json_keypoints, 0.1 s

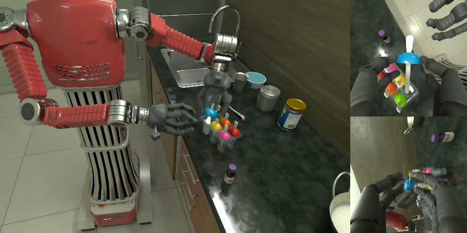R 412 397 1094, 3 98 -19, -8 -19 -98, 24, tips 18 -20 146, 18 20 147, -18 20 147, -18 -20 147. L 349 484 1078, 41 -19 -89, -38 -92 2, 44, tips 18 30 147, 18 -30 147, -18 -27 147, -18 28 146. Camera 957 257 1591, -75 12 -65, 13 99 3
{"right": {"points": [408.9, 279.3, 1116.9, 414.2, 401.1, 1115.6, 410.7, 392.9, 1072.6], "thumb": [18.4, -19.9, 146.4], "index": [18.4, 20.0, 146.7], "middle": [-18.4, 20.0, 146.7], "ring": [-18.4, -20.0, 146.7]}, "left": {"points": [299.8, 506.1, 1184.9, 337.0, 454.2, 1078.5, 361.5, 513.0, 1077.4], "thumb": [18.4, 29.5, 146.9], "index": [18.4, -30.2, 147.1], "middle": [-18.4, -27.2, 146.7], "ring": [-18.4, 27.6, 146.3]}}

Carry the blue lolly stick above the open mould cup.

{"right": {"points": [408.6, 281.5, 1116.6, 413.9, 403.3, 1115.3, 410.4, 395.1, 1072.3], "thumb": [18.4, -20.4, 146.5], "index": [18.4, 19.6, 146.7], "middle": [-18.4, 19.6, 146.7], "ring": [-18.4, -19.6, 146.7]}, "left": {"points": [300.1, 494.9, 1185.5, 341.0, 447.1, 1080.5, 360.9, 491.4, 1079.2], "thumb": [18.4, 27.3, 145.8], "index": [18.4, -27.6, 146.8], "middle": [-18.4, -27.7, 146.7], "ring": [-18.4, 27.7, 146.3]}}
